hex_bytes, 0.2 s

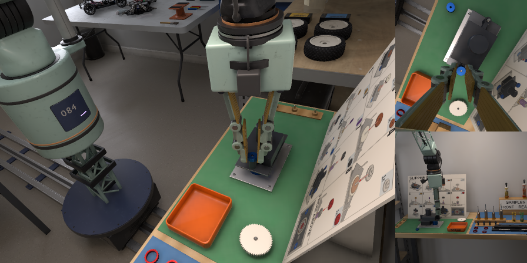R 55 377 367, 0 100 0, 98 0 -20, 19. Camera 475, -10 65 76, 99 15 0

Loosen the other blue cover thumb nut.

7FF7FF80080680341AEEE
